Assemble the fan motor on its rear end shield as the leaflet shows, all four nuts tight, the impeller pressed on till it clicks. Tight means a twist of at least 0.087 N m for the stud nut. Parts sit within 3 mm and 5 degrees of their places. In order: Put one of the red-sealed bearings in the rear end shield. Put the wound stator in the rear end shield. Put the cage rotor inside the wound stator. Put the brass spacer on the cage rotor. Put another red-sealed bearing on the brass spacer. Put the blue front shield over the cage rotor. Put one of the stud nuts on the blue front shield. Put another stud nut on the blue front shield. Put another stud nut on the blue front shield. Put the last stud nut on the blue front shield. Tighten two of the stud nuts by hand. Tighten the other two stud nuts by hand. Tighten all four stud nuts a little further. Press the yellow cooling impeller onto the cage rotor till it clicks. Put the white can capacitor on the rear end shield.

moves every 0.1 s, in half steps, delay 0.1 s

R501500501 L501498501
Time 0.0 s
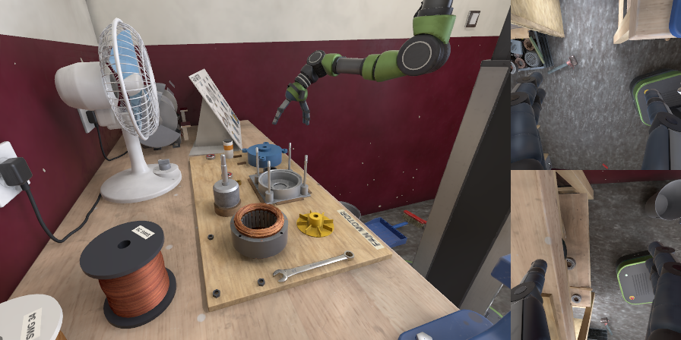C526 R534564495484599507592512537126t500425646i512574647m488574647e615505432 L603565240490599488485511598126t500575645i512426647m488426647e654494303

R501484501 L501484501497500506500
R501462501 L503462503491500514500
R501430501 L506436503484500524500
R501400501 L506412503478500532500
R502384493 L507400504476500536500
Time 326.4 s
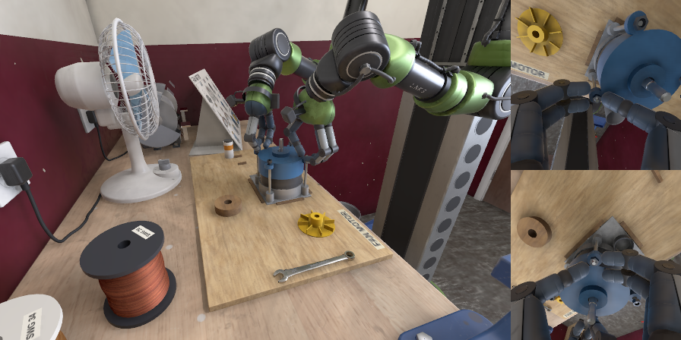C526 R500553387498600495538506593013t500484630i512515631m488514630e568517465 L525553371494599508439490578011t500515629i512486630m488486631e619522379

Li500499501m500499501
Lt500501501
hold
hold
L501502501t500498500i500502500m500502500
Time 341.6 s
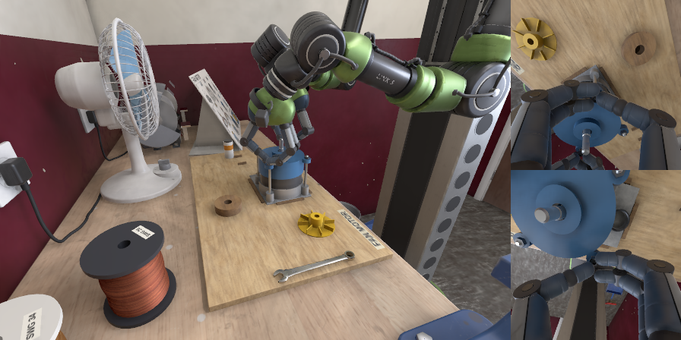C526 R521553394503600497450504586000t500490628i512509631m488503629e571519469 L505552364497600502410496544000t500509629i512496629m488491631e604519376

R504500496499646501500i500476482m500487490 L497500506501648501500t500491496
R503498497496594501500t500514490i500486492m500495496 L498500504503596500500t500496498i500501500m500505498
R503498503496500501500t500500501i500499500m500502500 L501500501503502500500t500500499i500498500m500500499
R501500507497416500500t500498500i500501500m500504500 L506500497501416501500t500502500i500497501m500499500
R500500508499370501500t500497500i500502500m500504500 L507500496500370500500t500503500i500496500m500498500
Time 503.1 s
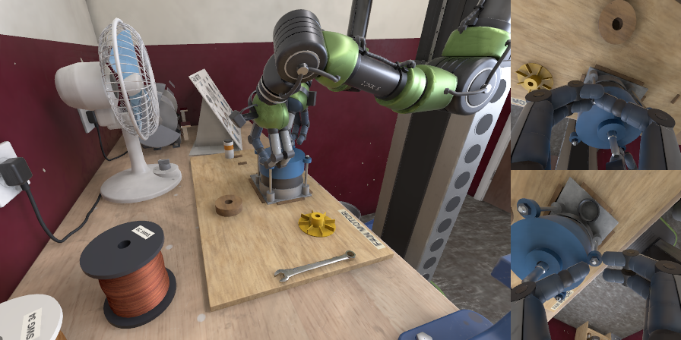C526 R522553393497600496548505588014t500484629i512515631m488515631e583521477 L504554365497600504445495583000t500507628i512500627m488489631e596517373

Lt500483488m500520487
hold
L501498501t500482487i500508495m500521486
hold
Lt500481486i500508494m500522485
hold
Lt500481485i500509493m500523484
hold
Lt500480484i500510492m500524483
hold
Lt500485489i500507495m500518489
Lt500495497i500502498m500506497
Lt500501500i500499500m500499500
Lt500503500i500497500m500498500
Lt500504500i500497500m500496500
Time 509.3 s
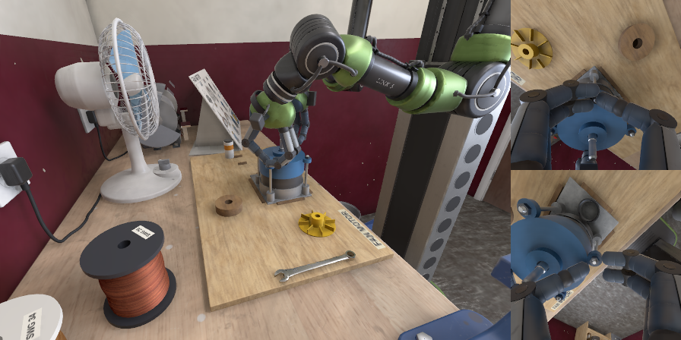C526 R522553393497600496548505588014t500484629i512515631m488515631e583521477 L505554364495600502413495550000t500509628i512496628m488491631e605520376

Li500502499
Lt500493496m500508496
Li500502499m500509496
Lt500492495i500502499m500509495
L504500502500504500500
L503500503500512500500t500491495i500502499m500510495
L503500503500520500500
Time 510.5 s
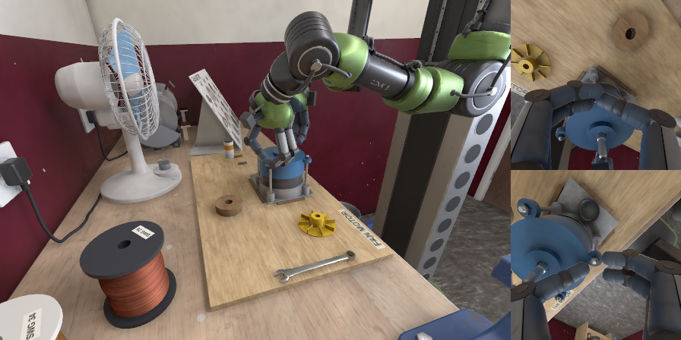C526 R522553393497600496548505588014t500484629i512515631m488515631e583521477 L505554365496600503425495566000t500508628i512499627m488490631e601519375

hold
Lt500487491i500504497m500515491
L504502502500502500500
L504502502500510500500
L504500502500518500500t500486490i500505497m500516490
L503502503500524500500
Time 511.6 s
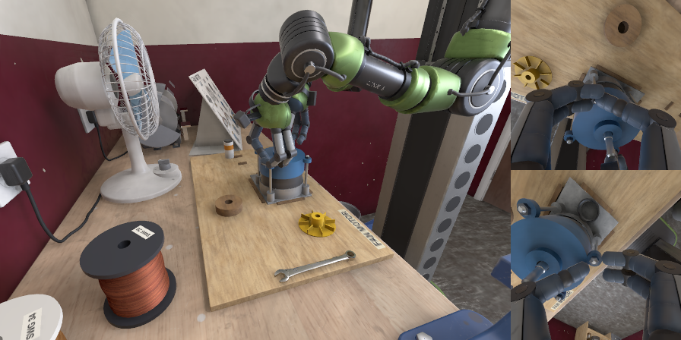C526 R522553393497600496548505588014t500484629i512515631m488515631e583521477 L504554365496600504436495577000t500508628i512500627m488490631e599518374

Lt500483487i500506495m500519487
hold
L501498501500500500500
Lt500482486i500507495m500520487
hold
Lt500481485i500508494m500521485
Lt500488492i500505497m500514492
Lt500498499i500501500m500503499
Lt500501500i500498500m500499500
Lt500503500i500497500m500497500
Lt500504500i500496499m500496500
Lt500503500i500492501m500498500
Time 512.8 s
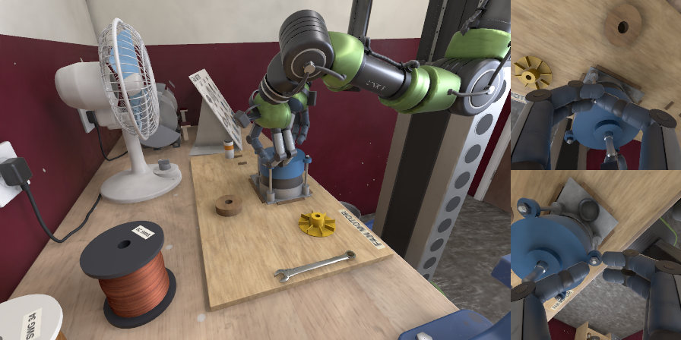C526 R522553393497600496548505588014t500484629i512515631m488515631e583521477 L504554365496600504436495577000t500509628i512499627m488489631e599518374

Lt500502501i500491503
Li500492503m500501499
L503498500t500504501i500492502m500498499
L504498502500502500500i500494501
L504498502500502497500i500496501
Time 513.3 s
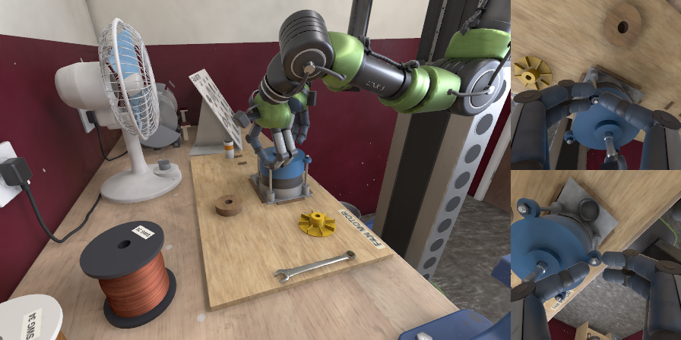C526 R522553393497600496548505588014t500484629i512515631m488515631e583521477 L504554365496600504436495577008t500513629i512489630m488487631e599518374

L504498502
hold
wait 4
L500498503
hold
hold
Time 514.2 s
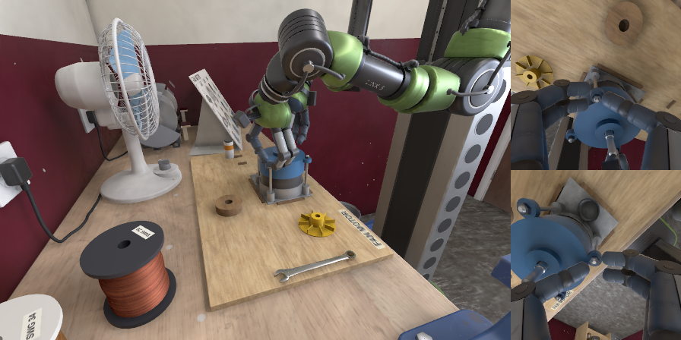C526 R522553393497600496548505588014t500484629i512515631m488515631e583521477 L505553365497600504437495577013t500516630i512486630m488485631e598518373

hold
R494480506501496504500 L503478500
R485462514501490510500 L509462495500502500500t500504500i500495500m500496500
R470450523501482518500 L530468474497508500500t500510500i500489500m500490500
R458450531502474528500 L557490449497514500500i500490500
R449452537503470533500 L577514430497518497500
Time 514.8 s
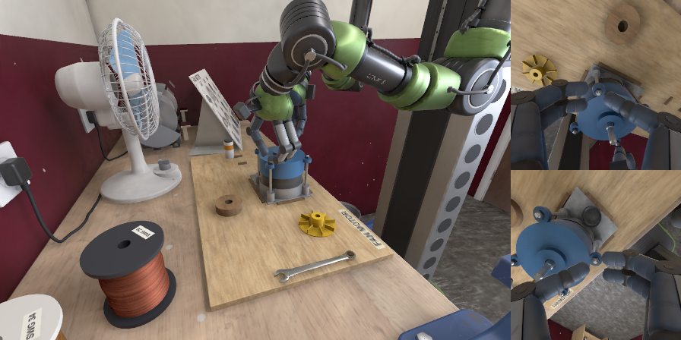C526 R519549395492600496543507590014t500484629i512515631m488515631e582521477 L506549363497600504438496578021t500519630i512482630m488482631e598518373

R447452540505468534500 L584528423497520497500
R447452540505468534500 L578542426496520498500t500501500
R445452541505468534500 L571556435496520498500
R445452541503468535500 L552566453496516498500
R445452541503468535500 L533566471497512497500
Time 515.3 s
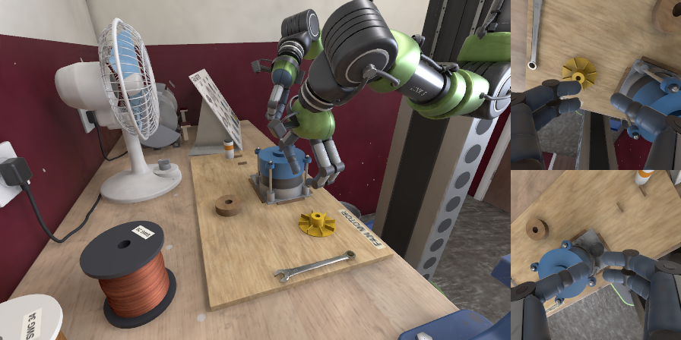C526 R507538403469595494518512598014t500484629i512515631m488515631e583522480 L522556348498600502450498587034t500526630i512475631m488475631e606520372

R445452541502468534500 L517558486497508497500
R447454540503468533500 L509544495
R455462534504474527500 L506526500
R467470526504480521500
R481482515502488514500
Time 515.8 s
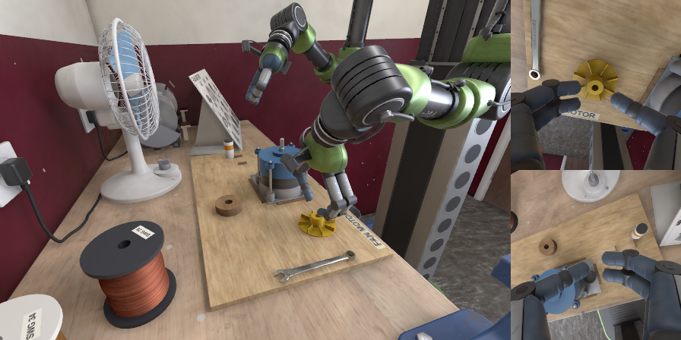C526 R495528411449585486492512599014t500484629i512515631m488515631e584522482 L527567344500600500455500589034t500526630i512475631m488475631e609520372

hold
hold
R501498501
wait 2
L501512501500502500500
L501524501
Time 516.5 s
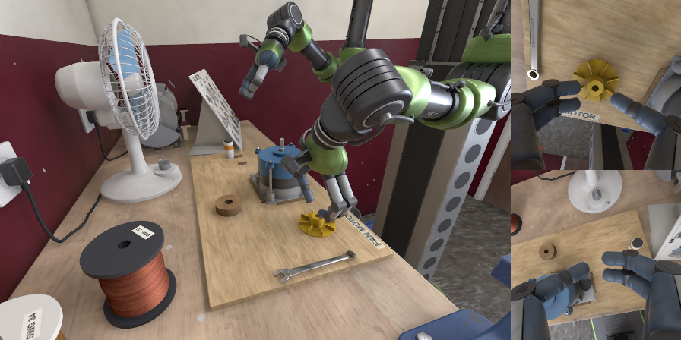C526 R492526412445582484486510599014t500484629i512515631m488515631e583522482 L527568344500600500455500589034t500526630i512475631m488475631e609520372

L503530500
L503526500
hold
L501506501
hold
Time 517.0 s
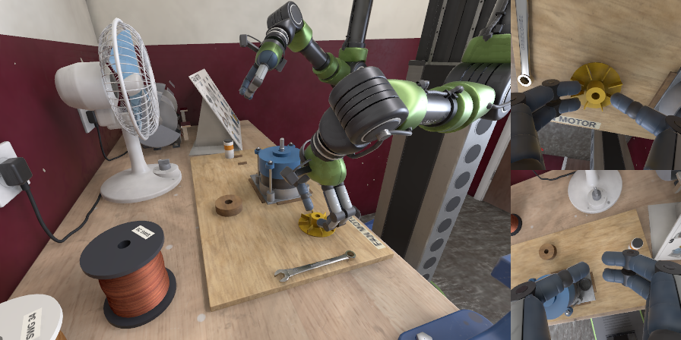C526 R492526412445582484486510599014t500484629i512515631m488515631e583522482 L527573344500600500456500590034t500526630i512475631m488475631e609520372

hold
Lt500496500i500504500m500504500
Lt500495500i500505500m500505500
Lt500495500i500505500m500505500
Lt500495500i500505500m500505500
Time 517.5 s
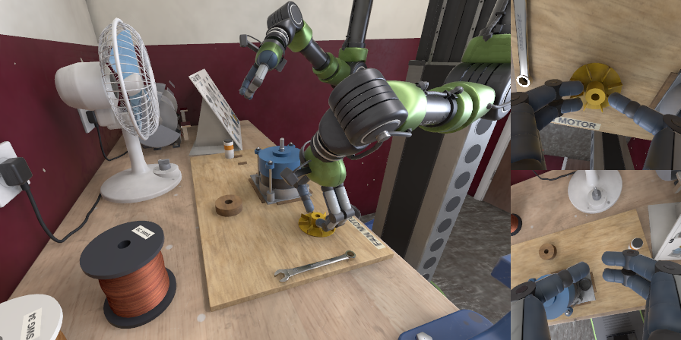C526 R492526412445582484486510599014t500484629i512515631m488515631e583522482 L527573344500600500456500590027t500522630i512478631m488478631e609520372

Lt500495500i500505500m500505500
Lt500495500i500505500m500505500
Lt500495500i500505500m500505500
Lt500495500i500505500m500505500
Lt500500499i500505500m500500499
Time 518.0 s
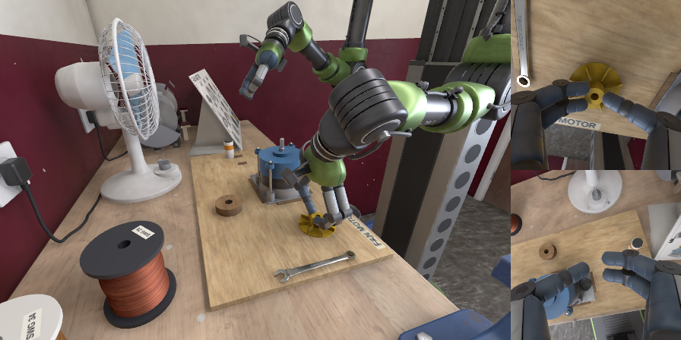C526 R492526412445582484486510599014t500484629i512515631m488515631e583522482 L527573344500600500456500590014t500516630i512485631m488484631e609520372

Lt500498499i500501500m500502499
Lt500495497i500503498m500504498
Lt500493496i500503497m500505498
hold
Li500504497
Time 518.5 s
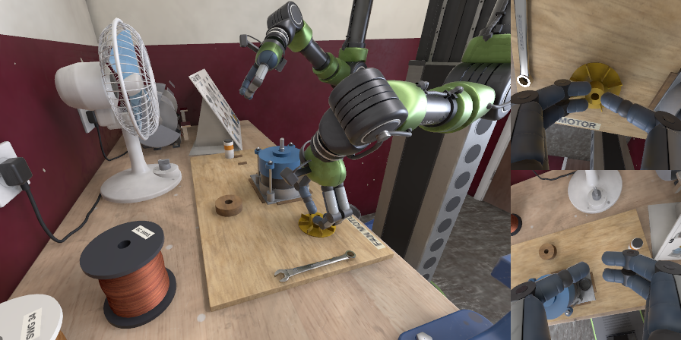C526 R492526412445582484486510599014t500484629i512515631m488515631e583522482 L527573344500600500456500590011t500514628i512486631m488484631e609520372

Lt500497499i500504498
Lt500496499
L501496501
L501478501m500506497
L503454503
L500418506
L498392513
L488382536
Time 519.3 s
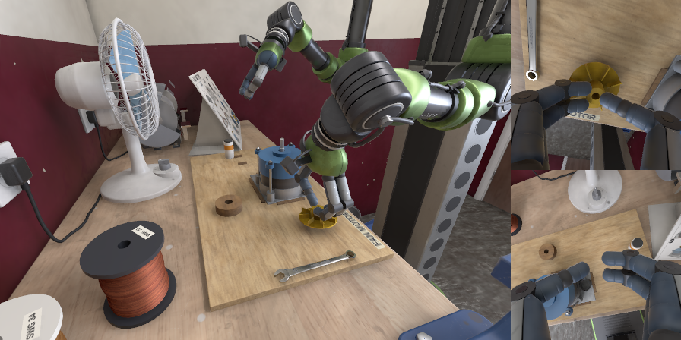C526 R492526412445582484486510599014t500484629i512515631m488515631e583522482 L527567344500600500456500590010t500513629i512487630m488485631e609520372

L478390564t500494496
L468404588i500504498
L463418604t500493495i500505497m500506497
L459428611500500500500
L460436612
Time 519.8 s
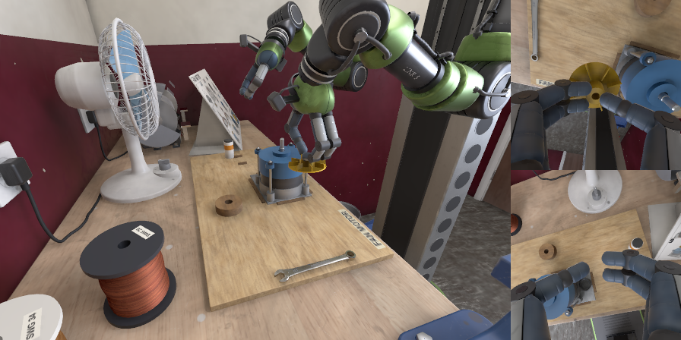C526 R492526412445582484486510599014t500484629i512515631m488515631e583522482 L522544358500600500456500590010t500513628i512487630m488485631e604519373

L463450604i500505498
L469472590
L479498562t500494497i500504499m500505498
L489518535t500495497i500503498m500504498
L497520514
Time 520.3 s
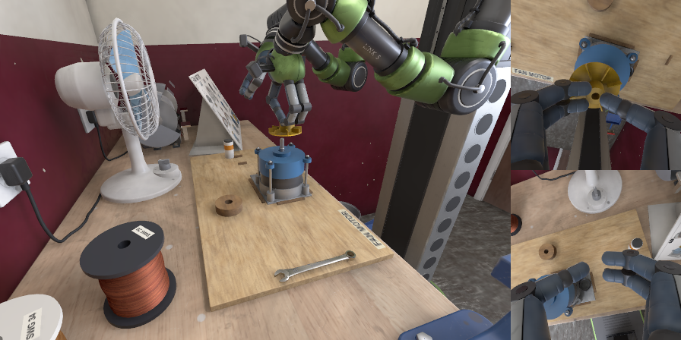C526 R492526412445582484486510599014t500484629i512515631m488515631e583522482 L514535378500600499456501590010t500513628i512486631m488485631e598518376

Li500503498
hold
hold
hold
L501502501500498500500
L501506501
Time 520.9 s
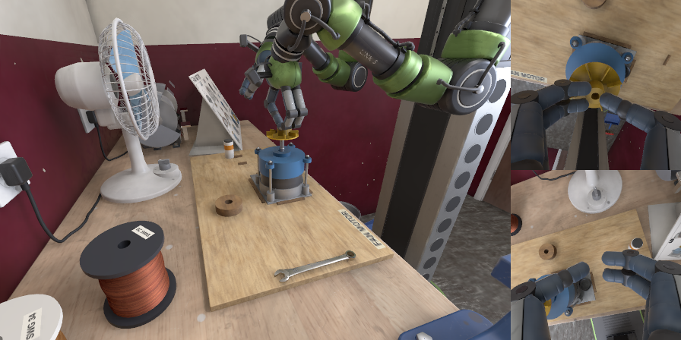C526 R492526412445582484486510599014t500484629i512515631m488515631e583522482 L513538380500600500456500590010t500513628i512486630m488485631e598518377

L501508501
L501510501
L501510501
L501512501
L500510500
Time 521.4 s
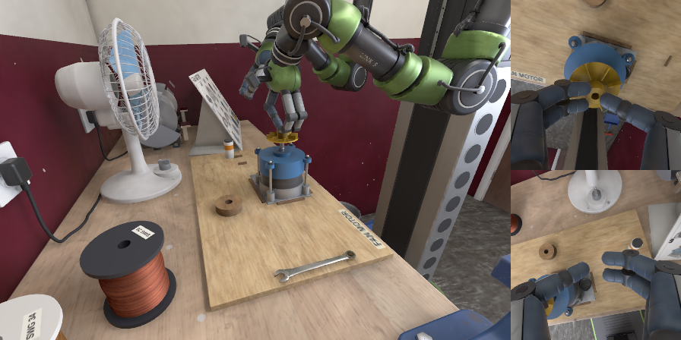C526 R492526412445582484486510599014t500484629i512515631m488515631e583522482 L513540380500600500455500589010t500513628i512486630m488485631e599518377

L503512500
L503512500
L503512500
L501512501
L501510501
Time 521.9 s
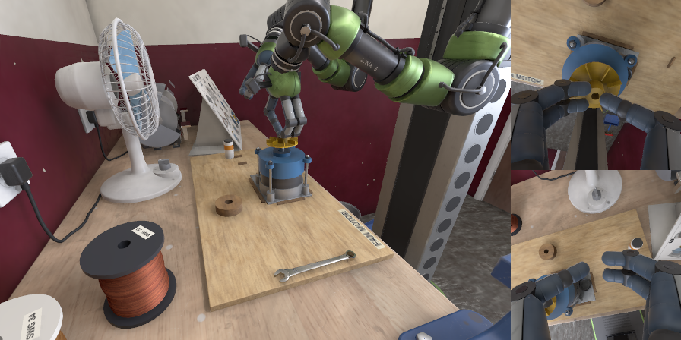C526 R492526412445582484486510599014t500484629i512515631m488515631e583522482 L513543380500600500455500589010t500513628i512486630m488485631e600519377

L501510501
L501512501
L503512500
L503512500
L503512500t500495497m500506498
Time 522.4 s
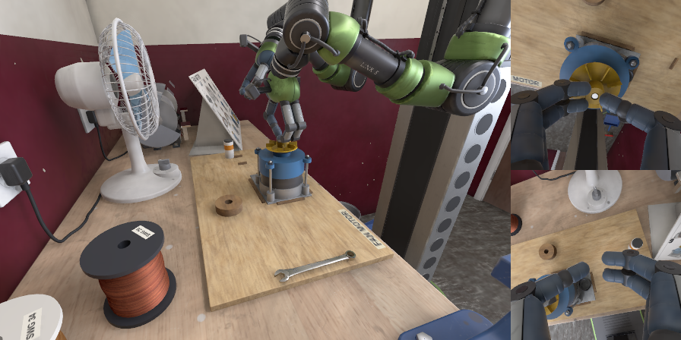C526 R492526412445582484486510599014t500484629i512515631m488515631e583522482 L513545380500600500455500589010t500513627i512486631m488484631e601519377

L501498501t500494497i500505498m500507497
hold
hold
hold
hold
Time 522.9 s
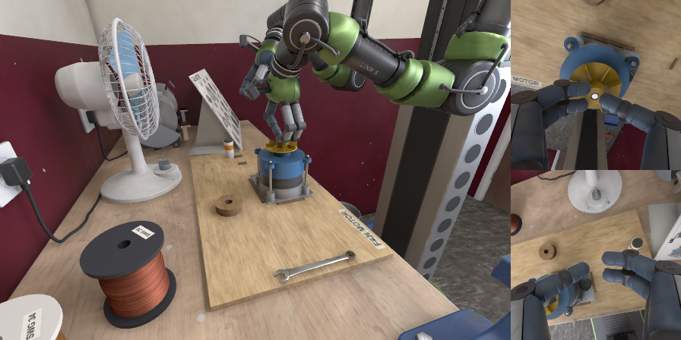C526 R492526412445582484486510599014t500484629i512515631m488515631e583522482 L512545380500600500455500589010t500513627i512486631m488484631e601519377

hold
Lt500496498i500504499m500504499
L503500500t500499500i500501500m500501500
Lt500501500i500499500m500499500
Lt500503500i500497500m500497500
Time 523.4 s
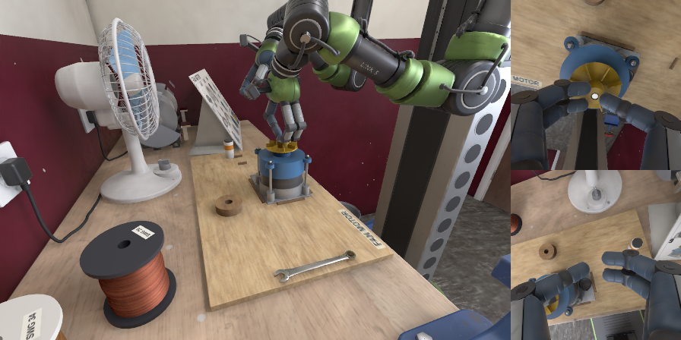C526 R492526412445582484486510599014t500484629i512515631m488515631e583522482 L513545380500600500455500589010t500513627i512486631m488484631e601519377

Lt500504500i500496500m500496500
Lt500507501i500493500m500494500
Lt500510502i500491500m500493500
hold
Lt500506501m500496499
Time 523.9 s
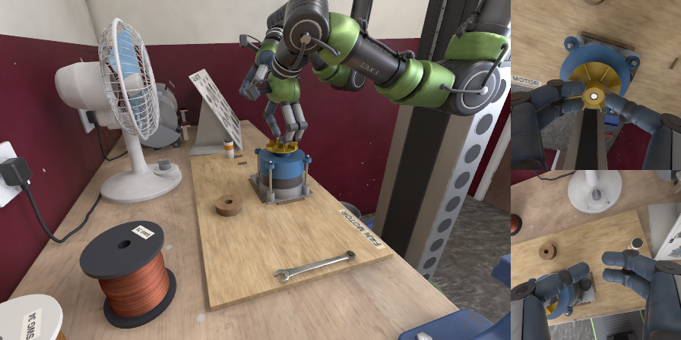C526 R492526412445582484486510599014t500484629i512515631m488515631e583522482 L513545380500600500455500589026t500521629i512478631m488478631e601519378

hold
hold
Lt500501500
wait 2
Rt500499501i500501501m500501501
Rt500490509i500509508m500510508
Rt500470518i500529517m500529517
Rt500455516i500547516m500547516
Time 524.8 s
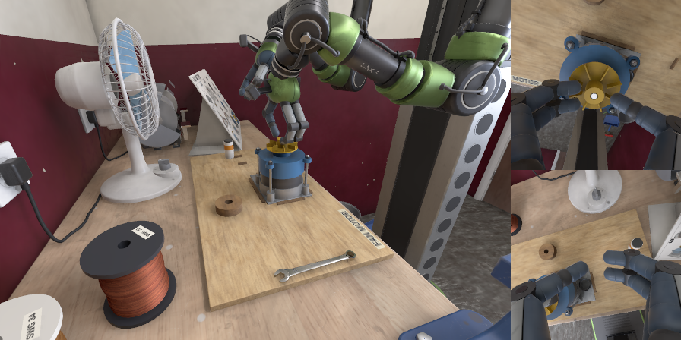C526 R492526412445582484486510599024t500479634i512520635m488519635e583522482 L513545380500600500455500589034t500526629i512475631m488475630e601519378

Rt500455508i500545509m500545509
Ri500529501m500529501
Rt500482497i500517497m500517497
hold
hold
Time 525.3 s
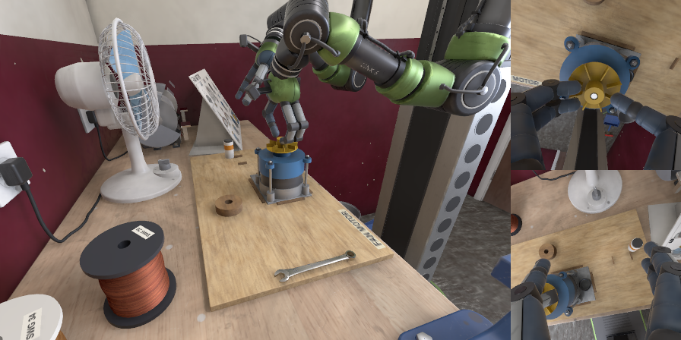C526 R492526412445582484486510599126t500428646i512571648m488570648e583522482 L513545380500600500455500589034t500526629i512475631m488475630e601519378

Rt500503500i500499500m500499500 L501476499
R500502503t500512504i500491503m500491503 L502454490498500504500
R494516514501506504500t500503500i500497500m500497500 L502444462494500517500
R485536528504512507500t500508499i500491499m500491499 L506450431491500531500
R473562545505520511500t500507498i500492498m500492498 L510458408489500541500
